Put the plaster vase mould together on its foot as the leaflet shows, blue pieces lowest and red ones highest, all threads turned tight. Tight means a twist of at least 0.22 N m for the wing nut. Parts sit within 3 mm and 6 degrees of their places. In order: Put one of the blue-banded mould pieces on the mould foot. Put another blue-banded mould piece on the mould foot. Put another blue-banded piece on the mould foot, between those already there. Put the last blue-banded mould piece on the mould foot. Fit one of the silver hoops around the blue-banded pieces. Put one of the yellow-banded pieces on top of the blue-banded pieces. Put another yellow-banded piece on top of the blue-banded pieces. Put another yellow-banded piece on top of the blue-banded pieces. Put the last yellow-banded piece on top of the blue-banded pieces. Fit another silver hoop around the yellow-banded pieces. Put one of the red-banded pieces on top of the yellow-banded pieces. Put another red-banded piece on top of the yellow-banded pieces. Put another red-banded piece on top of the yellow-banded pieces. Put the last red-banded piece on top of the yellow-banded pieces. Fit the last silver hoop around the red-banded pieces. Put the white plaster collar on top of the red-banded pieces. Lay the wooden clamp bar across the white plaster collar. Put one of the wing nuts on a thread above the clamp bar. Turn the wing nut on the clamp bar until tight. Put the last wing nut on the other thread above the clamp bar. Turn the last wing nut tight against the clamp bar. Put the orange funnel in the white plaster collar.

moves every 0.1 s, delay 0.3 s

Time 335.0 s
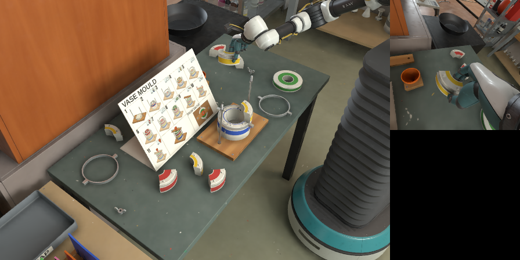C546 R543745591478596486483510598026t515526624i523567625m506566625r490543556l478542551e630709608

R499491450501484500500
R507498447502486499500
R512501443503486499500
R511499444504486501500
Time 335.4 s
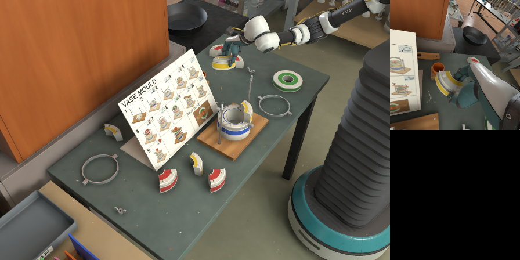C546 R538739571481597482458508590026t515526624i523567625m506566625r490543556l478542551e628717591

R508493447505487503500
R506490446505492504500
R507492443505498504500
R509498442502504503500
